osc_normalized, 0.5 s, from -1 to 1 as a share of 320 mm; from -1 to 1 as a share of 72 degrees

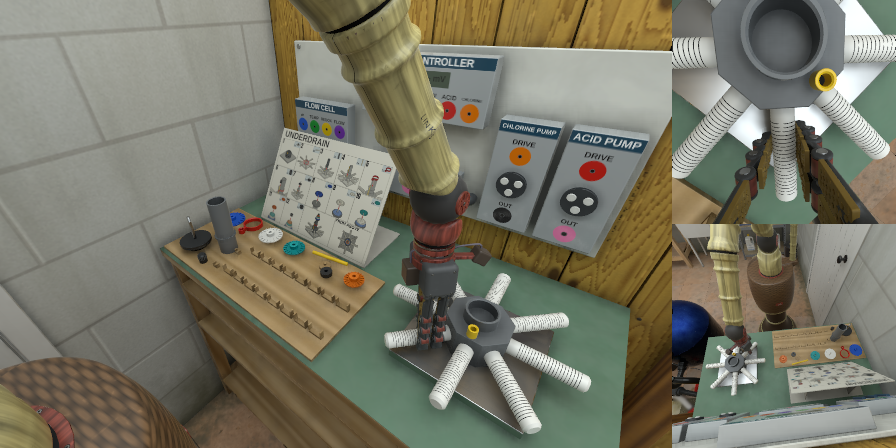R 522 -310 63, -8 -7 -99, -84 -53 10, 26. Base. Camera 112 -348 571, 73 39 -56, 45 -89 -3

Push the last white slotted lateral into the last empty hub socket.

[-0.020, 0.023, -0.002, 0.060, -0.043, -0.001, 0.72, 0.000, 0.000, -0.001]
